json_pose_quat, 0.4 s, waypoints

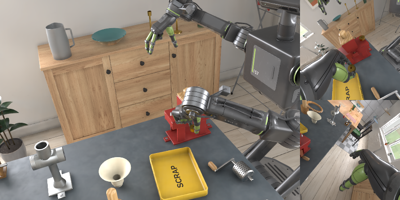R 466 -203 261, 0 0 -100, 100 -1 0, 96, tips 15 -12 123, 24 105 124, 6 106 125, -10 40 66, -21 39 60. L 516 171 129, -17 0 -99, 0 100 0, 11, tips 16 -28 124, 15 -64 125, 6 -45 63, -10 -43 56, -22 -42 51. Base. Camera 870 861 779, -24 -79 -56, -93 35 -8
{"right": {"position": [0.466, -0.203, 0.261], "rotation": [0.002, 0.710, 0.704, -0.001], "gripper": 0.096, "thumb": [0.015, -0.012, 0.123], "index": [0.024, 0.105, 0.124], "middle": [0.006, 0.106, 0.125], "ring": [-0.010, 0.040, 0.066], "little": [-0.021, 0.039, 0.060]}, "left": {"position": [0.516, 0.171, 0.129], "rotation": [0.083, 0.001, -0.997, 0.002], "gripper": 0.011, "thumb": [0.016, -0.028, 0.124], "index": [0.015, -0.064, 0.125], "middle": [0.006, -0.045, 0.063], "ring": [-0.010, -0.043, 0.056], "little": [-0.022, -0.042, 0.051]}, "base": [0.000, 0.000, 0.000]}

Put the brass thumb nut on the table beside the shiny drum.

{"right": {"position": [0.466, -0.204, 0.261], "little": [-0.021, 0.040, 0.060]}, "left": {"position": [0.468, 0.186, 0.056], "rotation": [0.085, 0.001, -0.996, 0.003], "gripper": 0.000, "thumb": [0.017, -0.042, 0.120], "index": [0.017, -0.051, 0.121], "little": [-0.021, -0.041, 0.051]}}
